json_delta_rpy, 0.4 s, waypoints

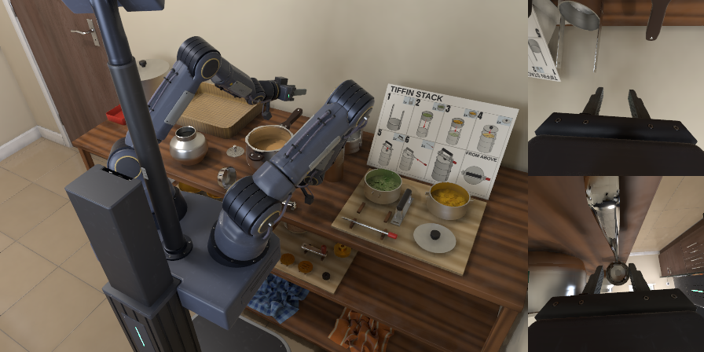R 380 -28 58, -1 80 -60, -100 -2 0, 45. L 703 15 259, 90 -27 -36, 26 96 -6, 45. Base. Camera -537 -653 1012, 64 44 -63, 52 -85 -7

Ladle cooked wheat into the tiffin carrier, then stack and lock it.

{"right": {"position": {"x": 0.1, "y": -1.0, "z": 0.2}}, "left": {"position": {"x": 66.6, "y": -96.1, "z": -23.5}, "rotation": {"roll": 2.3, "pitch": -3.6, "yaw": 11.0}}, "base": {"forward": 0.0, "left": 0.1, "turn_left": 0.0}}
